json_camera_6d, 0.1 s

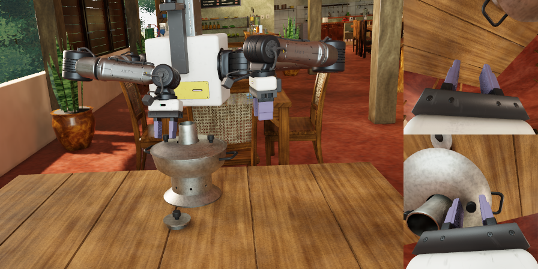R -110 0 1237, -1 100 -3, -97 -1 26, 34. L 168 -58 1118, 7 96 27, -10 -26 96, 42. Base. Camera 526, -7 -96 -27
{"right": {"position": [-0.110, 0.000, 1.237], "rotation": [-0.255, -0.028, -0.966, -0.967, -0.005, 0.256], "gripper": 0.034}, "left": {"position": [0.168, -0.058, 1.118], "rotation": [-0.993, 0.090, -0.080, -0.101, -0.262, 0.960], "gripper": 0.042}, "base": [0.000, 0.000, 0.000]}

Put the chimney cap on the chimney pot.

{"right": {"position": [-0.117, -0.025, 1.229], "rotation": [-0.255, -0.029, -0.966, -0.967, -0.005, 0.256], "gripper": 0.034}, "left": {"position": [0.151, -0.040, 1.111], "rotation": [-0.996, 0.079, -0.038, -0.057, -0.266, 0.962], "gripper": 0.042}, "base": [0.000, 0.000, 0.000]}
